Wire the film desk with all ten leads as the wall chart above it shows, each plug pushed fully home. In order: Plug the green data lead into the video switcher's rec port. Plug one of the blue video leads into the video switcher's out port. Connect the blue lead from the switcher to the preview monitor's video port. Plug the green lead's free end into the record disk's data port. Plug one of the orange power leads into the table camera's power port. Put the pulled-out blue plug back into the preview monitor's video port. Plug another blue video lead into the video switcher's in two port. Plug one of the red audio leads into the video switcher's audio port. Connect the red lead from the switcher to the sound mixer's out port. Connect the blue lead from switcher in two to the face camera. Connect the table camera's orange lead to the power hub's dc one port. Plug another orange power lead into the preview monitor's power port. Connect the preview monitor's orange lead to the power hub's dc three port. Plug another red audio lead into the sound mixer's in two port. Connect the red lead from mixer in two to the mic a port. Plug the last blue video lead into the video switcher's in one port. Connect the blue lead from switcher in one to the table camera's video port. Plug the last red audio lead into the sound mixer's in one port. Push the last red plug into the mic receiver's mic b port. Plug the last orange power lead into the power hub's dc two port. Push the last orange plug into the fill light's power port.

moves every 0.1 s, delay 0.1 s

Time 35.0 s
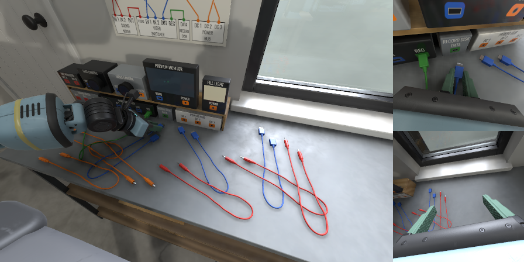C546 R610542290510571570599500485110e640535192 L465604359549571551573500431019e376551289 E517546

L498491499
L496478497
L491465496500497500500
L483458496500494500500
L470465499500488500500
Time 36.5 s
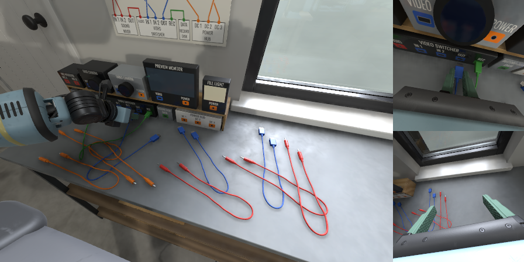C546 R610542290510571570599500485110e640535191 L440601371521571567595500470019e371549284 E517546

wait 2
L500500501
L500499503499499500500
L500498504
L501499505
L501500505
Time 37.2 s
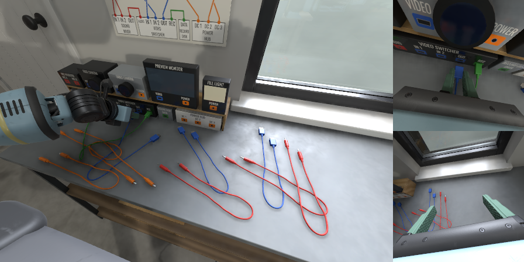C546 R610542290510571570599500485110e640535192 L440601372520571567596500471019e372549285 E517546

L502500505
L502499505
L501500505
L501500506
L502500507
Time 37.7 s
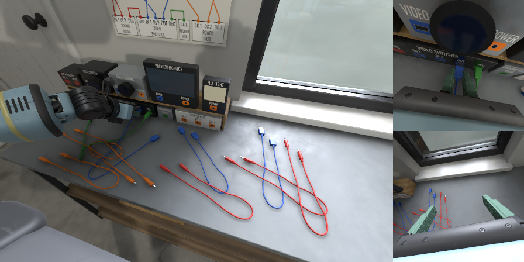C546 R610542290510571570599500485110e640535192 L441601375520572567596500471019e373549287 E517546

L502501508
L502501509
L503501510
L503501510
L500501501500500500500
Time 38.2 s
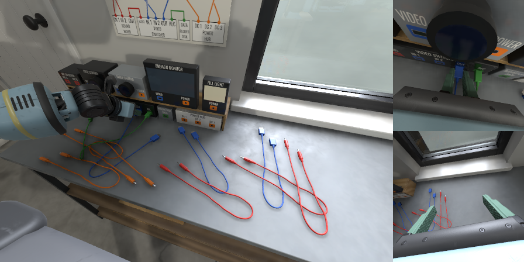C546 R610542290510571570599500485110e640535192 L441601377520572566596500471019e375550288 E517546

L500501501501500500500
hold
hold
hold
hold
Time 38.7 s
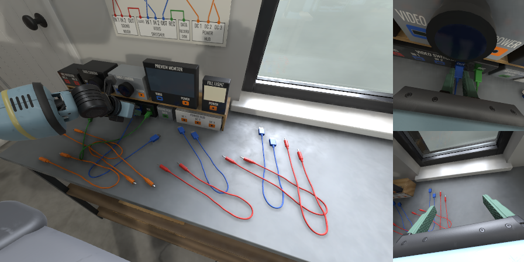C546 R610542290510571570599500485110e640535191 L441601376520572567596500471019e374550287 E517546

L500500500
hold
hold
hold
L500500500500500500517
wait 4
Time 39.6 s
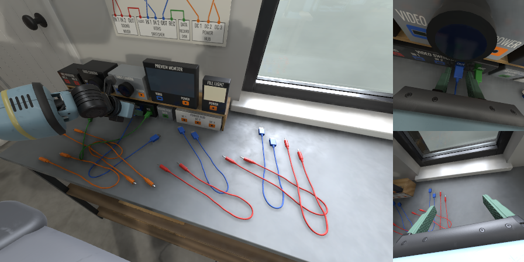C546 R610542290510571570599500485110e640535191 L441601376520572567596500471036e374550287 E517546

L498492493
L496483483501501500500
L499477473501504500500
L505476465500507500500
L516479459500512500500
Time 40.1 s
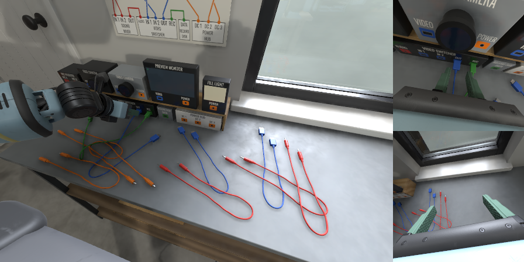C546 R610542290510571570599500485110e640535191 L442591363525571566593501464036e368546280 E517546

L525484455500518499500
L533493455500521499500
L536502458501522500500
L532514470500518500500
L525524484500512499500
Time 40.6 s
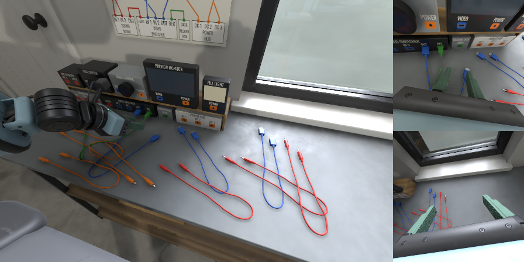C546 R610542290510571570599500485110e640535192 L457590344545570555577501436036e365545276 E517546

L517527496500507499500
L509522502
L504513503
hold
hold
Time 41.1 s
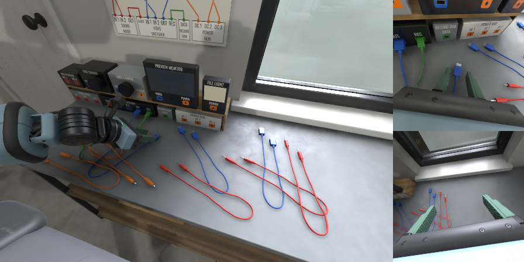C546 R610542290510571570599500485110e640535192 L462599343549570552573500431036e368549279 E517546

hold
L500501500e502497502
L501503501
L501504501499500501500
L501506501
L501505501
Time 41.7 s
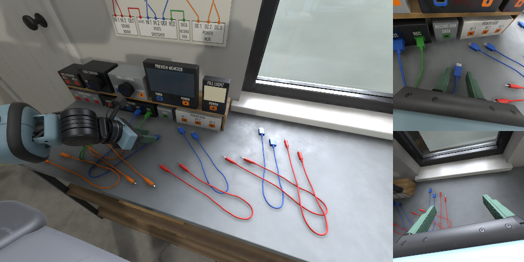C546 R610542290510571570599500485110e640535191 L462601344548571551573500431036e369548280 E517546

L501505500
L501505500
L501505501
L501505502
L502505502
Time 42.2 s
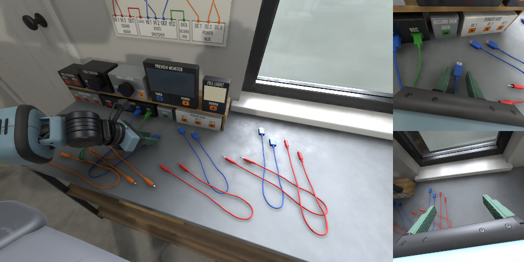C546 R610542290510571570599500485110e640535191 L463603344548571551573500431036e369549281 E517546

L502504502
L502504503
L502504503
L500500500
hold
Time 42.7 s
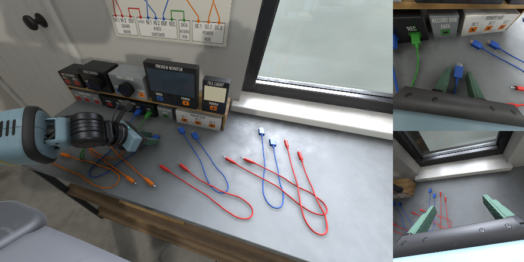C546 R610542290510571570599500485110e640535192 L464605345549571551572500431036e370550282 E517546

hold
hold
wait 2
L500500500500500500464
hold
hold
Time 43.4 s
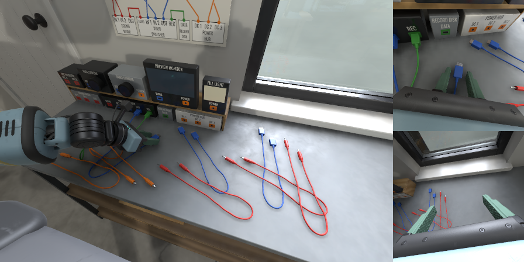C546 R610542290510571570599500485110e640535191 L463605345548571551573500431019e370550282 E517546

hold
L499497500
L498486498
L497474497500499500500
L496463497500497500500
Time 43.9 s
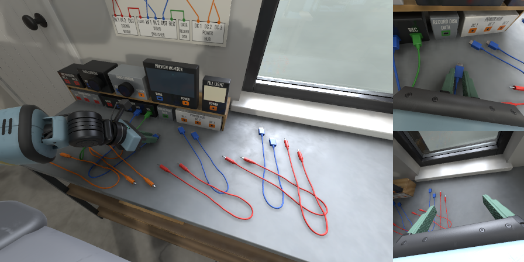C546 R610542290510571570599500485110e640535191 L463601344548571551573500431019e369548280 E517546

L496457500500494500500
L497458506500487500500
L500464513500480500500
L503476520500477500500
L505487525500478500500e524499529
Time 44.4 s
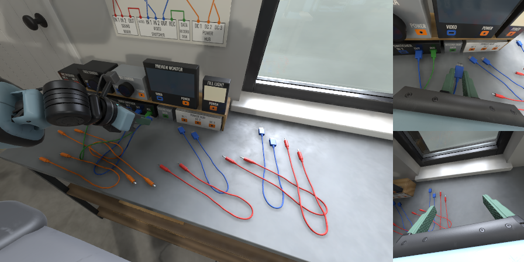C546 R610542290510571570599500485110e640535192 L462580349533571562589500454019e373545286 E517546

L506497529500483500500
L507502529500489500500
L507505524
L505505517
L502503508
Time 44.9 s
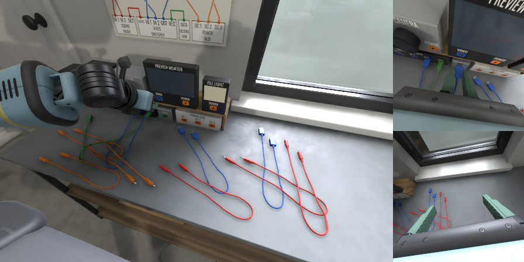C546 R610542290510571570599500485110e640535191 L465580362521571567596500470019e383547296 E517546

hold
hold
hold
hold
L501500502500499500500
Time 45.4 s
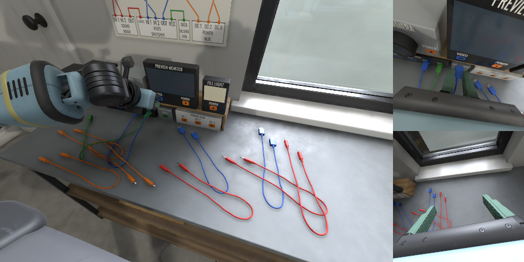C546 R610542290510571570599500485110e640535191 L465580362521571567595500470019e383547296 E517546

L502500504
L502499505
L502499505501500500500
L502500505
L502500505
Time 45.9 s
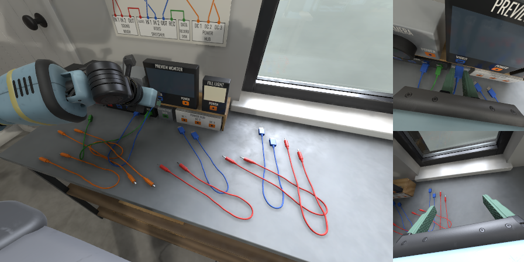C546 R610542290510571570599500485110e640535191 L466580365521571568596500471019e384547297 E517546

L501500505
L501500505
L501500505
L502500507
L503500508
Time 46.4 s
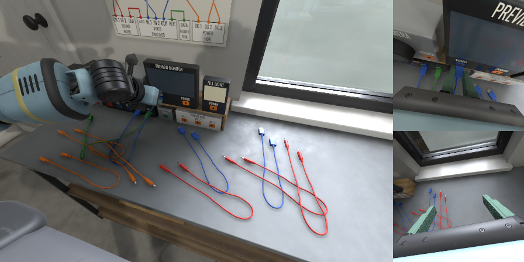C546 R610542290510571570599500485110e640535192 L467580367520571567596500471019e386547299 E517546

L503500508
L503500510501500500500
L503500511
L503500510
L504500512
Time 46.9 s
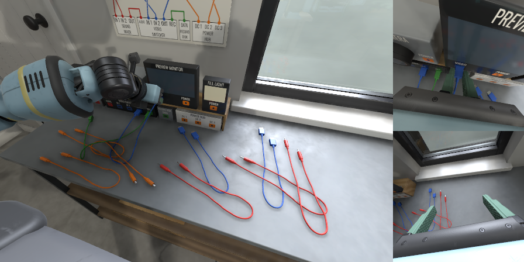C545 R610542290510571570599500485110e640535192 L467580369520572566596500471019e387547300 E517546

L501501502500500500500
L500501502501500499500
L501501502
hold
hold
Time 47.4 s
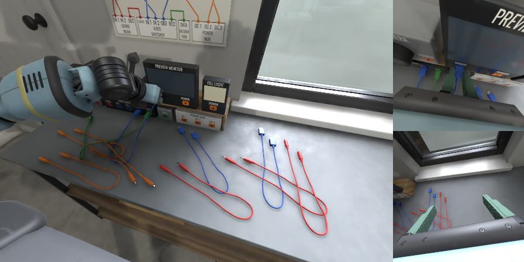C546 R610542290510571570599500485110e640535192 L467580368520572567596500472019e387548299 E517546

hold
L500500501500500500500
hold
hold
hold
L500500500
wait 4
L500500500500500500510
L500500500500500500508
hold
hold
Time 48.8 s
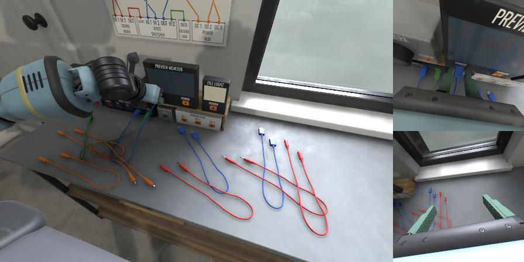C546 R610542290510571570599500485110e640535191 L467580368520572567596500472027e387548299 E517546

L499495495501500500500
L496485487
L493474477501500500500
L490466468
L488462463
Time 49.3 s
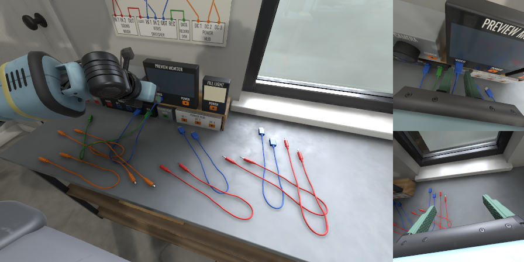C546 R610542290510571570599500485110e640535191 L465572361520571568596500472027e382544296 E517546

L487459460500500500500
L488460460501500500500
L489464464e488484488
L491471471e492485491
L493477478e493488493
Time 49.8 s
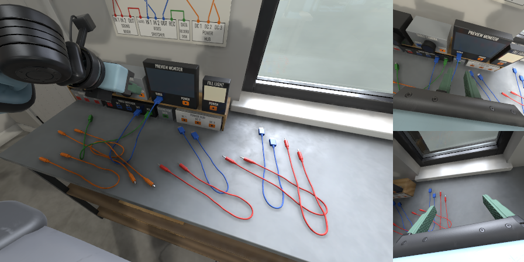C546 R610542290510571570599500485110e640535192 L458550339520569569596500471027e375536289 E517546

L495485485e497493496
L498493494500500500500
L500499499
hold
hold
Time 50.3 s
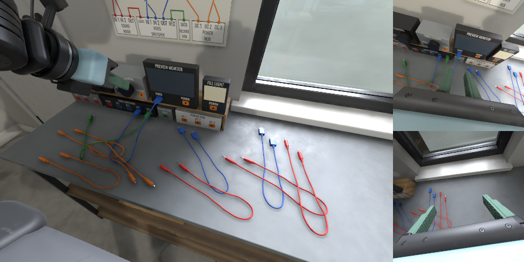C546 R610542290510571570599500485110e640535191 L457546335520570569596500471027e374534288 E517546

L488507506500498500505
L475516512501495500500
L464523517501492499500
L457526520502491499500
L452529523502490500500
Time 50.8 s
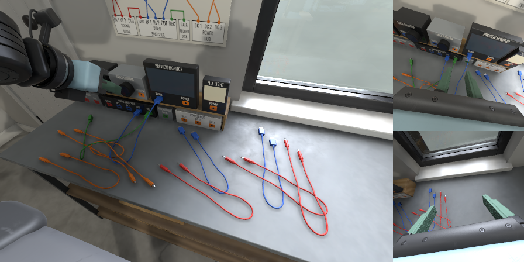C546 R610542290510571570599500485110e640535191 L443555342514568572598500481032e366538277 E517546

L451531524502490500500
L450532524502490499500
L449532523502489499500
L450530523502489500500
L450532524502490500500
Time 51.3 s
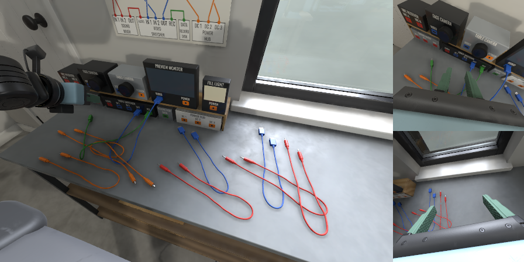C546 R610542290510571570599500485110e640535191 L413574357498565576600500503032e359539263 E517546

L452534524502490500500
L457537523502491500500
L467539522501493500500
L478538519501495500500
L489533515
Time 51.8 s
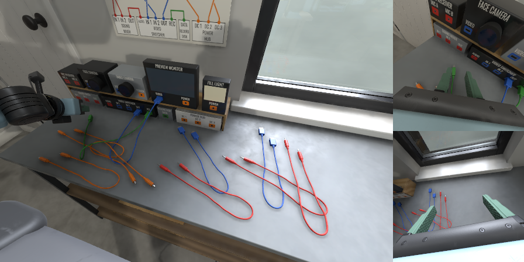C546 R610542290510571570599500485110e640535191 L394594368488564576599500516032e359541263 E517546

L496526510
L500514505
hold
hold
hold
hold
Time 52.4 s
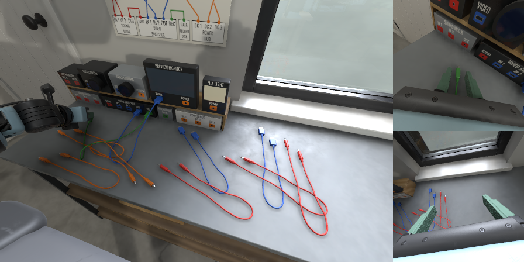C546 R610542290510571570599500485110e640535191 L394599370488563576599500516032e360543266 E517546

hold
L500500501
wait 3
L500501500499499500500
L501504500496497500500
L501505501494496499500
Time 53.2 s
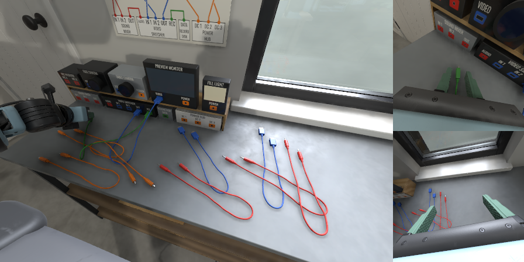C546 R610542290510571570599500485110e640535192 L394600370487565574598500518032e361543267 E517546

L500506501494496499500
L500506500496497499500
L500505500
L499505501499499500500
L500506501499500500500
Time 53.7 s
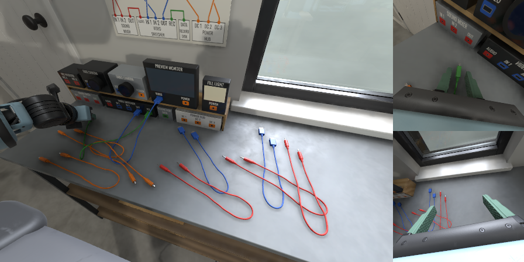C546 R610542290510571570599500485110e640535192 L394603370484570569598500522032e362545270 E517546

L500506502
L499505503
L499504503
L500504503
L500505504
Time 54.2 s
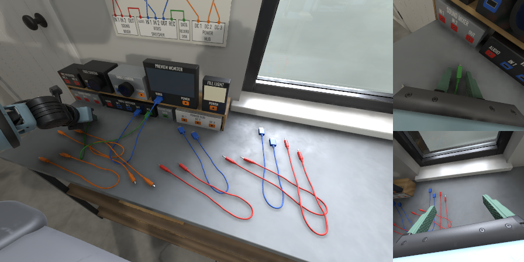C546 R610542290510571570599500485110e640535192 L394605372484570569598500522032e362546271 E517546

L500500500
hold
hold
hold
hold
hold
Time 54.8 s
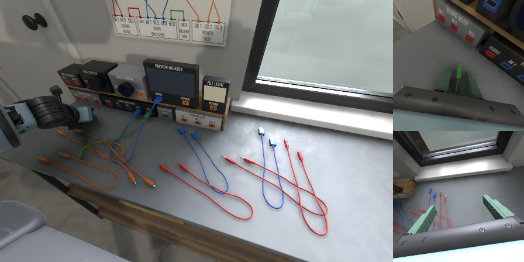C546 R610542290510571570599500485110e640535191 L394605371484571569598500522032e362545271 E517546

L502498500
L502496500
L503494501
L503494501
L505496501
L505498501
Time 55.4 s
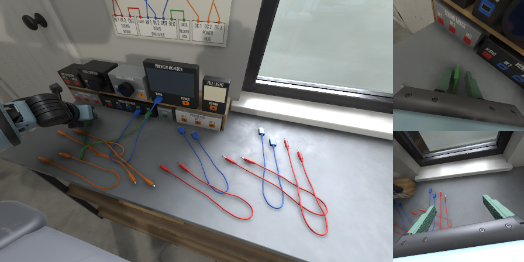C546 R610542290510571570599500485110e640535192 L395602372485571569598500522032e363545271 E517546

L505498501
L505497501
L506497502
L506498502
L505499500
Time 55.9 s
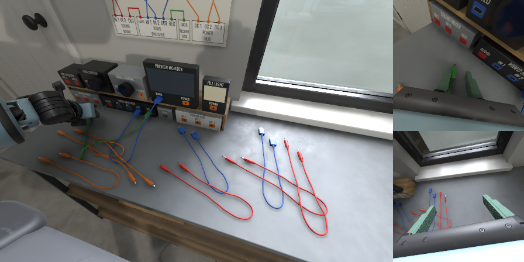C546 R610542290510571570599500485110e640535192 L398601372484571569598500522032e364546273 E517546

L502499499
L499498498
L497497497
L496496496
L496497496
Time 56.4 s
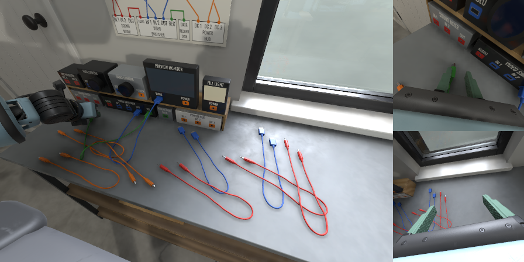C546 R610542290510571570599500485110e640535191 L398600371484571569598500522032e363545272 E517546

hold
hold
L500500500
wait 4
L499500500
hold
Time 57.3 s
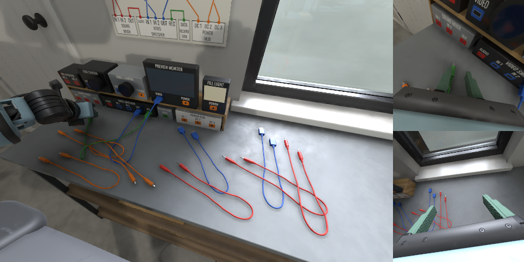C546 R610542290510571570599500485110e640535191 L397599371484571569598500522032e363545271 E517546

hold
hold
L498500500
L496501501
L495501502
L495502502
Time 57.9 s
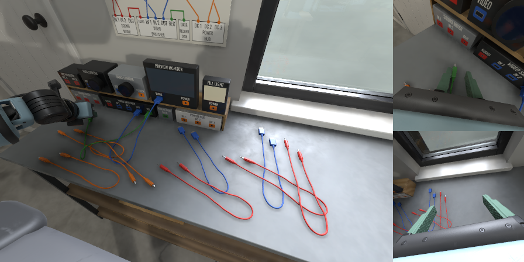C546 R610542290510571570599500485110e640535191 L395600371484571569598500522032e362545271 E517546

L496503501
L498504501
L499505501
L501506501
L501505500
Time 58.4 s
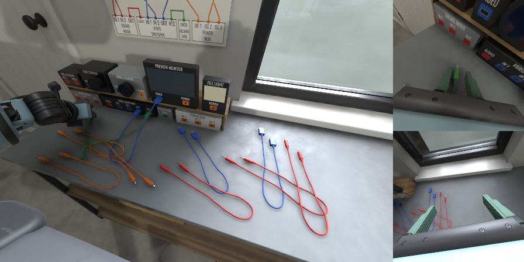C546 R610542290510571570599500485110e640535191 L395602372484571569598500522032e362545271 E517546

L502504500
L503502501
L504500501
L505498501
L505497501
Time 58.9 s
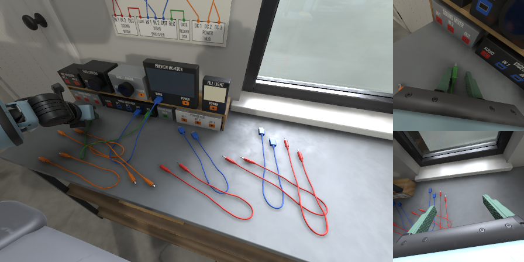C546 R610542290510571570599500485110e640535191 L397602372485571569598500522032e363546272 E517546

L505498502
L505498502
L505499501
L505500501
L505500501
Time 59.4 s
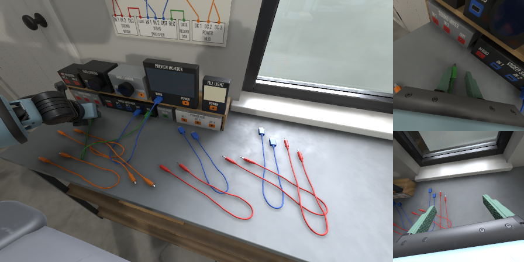C546 R610542290510571570599500485110e640535192 L399602373485571569598500522032e364547273 E517546

L505500501
hold
hold
hold
hold
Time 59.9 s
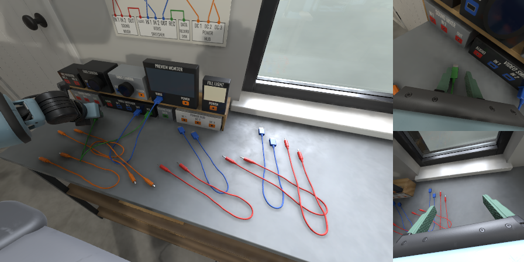C546 R610542290510571570599500485110e640535191 L401602373484571569598500522032e365547274 E517546

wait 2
L500501499
L498501498500499500500
L497502497500498500500
L497503496500498500500
L497504497
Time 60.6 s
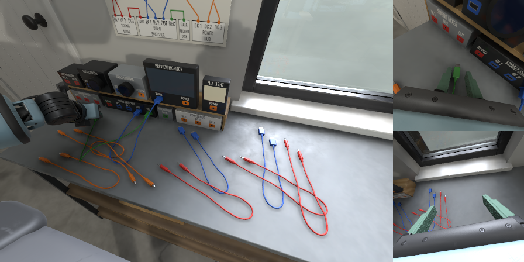C546 R610542290510571570599500485110e640535191 L400603372483571569597500524032e364547274 E517546

L498504500500499500500
L499504502
L500504503
L499504503
L499504503
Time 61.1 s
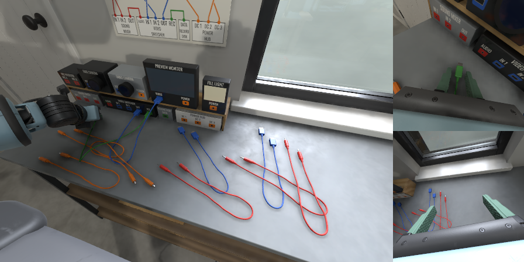C546 R610542290510571570599500485110e640535191 L399605372482571569597500525032e365548274 E517546

L499504504
L500500500
hold
hold
hold
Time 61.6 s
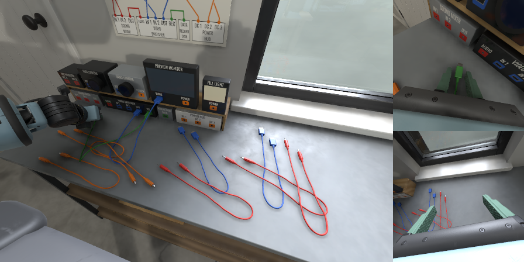C546 R610542290510571570599500485110e640535191 L399605372482571569597500525032e365548274 E517546

hold
hold
L500500500500500500468
hold
hold
hold
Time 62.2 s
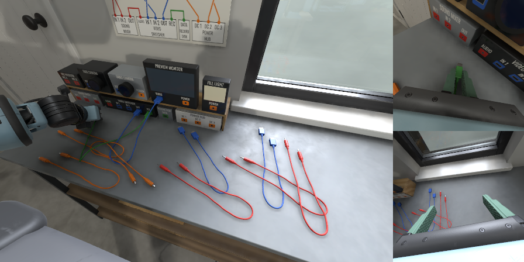C546 R610542290510571570599500485110e640535191 L399605372482571569597500525015e365548274 E517546

L500498498
L502489492
L505478485
L510469477500501500500
L517465473500503500500
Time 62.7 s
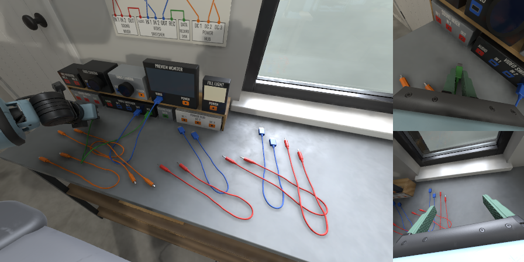C546 R610542290510571570599500485110e640535191 L401596366483570569597500524015e362544270 E517546

L526467471499505500500
L533469472499506500500
L540474473500508500500
L545479474500509500500
L547482475499510500500
